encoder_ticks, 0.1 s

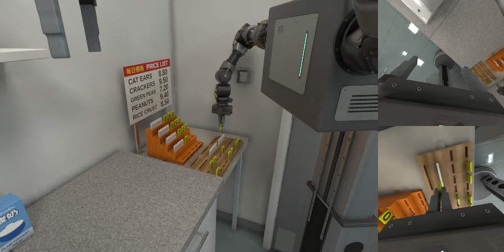R joints 45 95 -103 105 -32 -9 -147, 187 -618 937, 1 0 -100, -87 48 0, 5. L joints 140 14 -133 79 -74 52 144, 563 220 1422, 0 0 -100, 0 -100 0, 110. Torso joints 938. Base. Camera 405 584 1435, -2 -92 -38, -100 3 -2
2563,3132,872,3243,1684,1946,378,5,3636,2202,539,2951,1201,2635,3690,110,938,0,0,2048

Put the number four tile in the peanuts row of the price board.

2601,3084,946,3210,1571,1954,412,0,3635,2202,539,2950,1201,2636,3690,110,938,0,0,2048
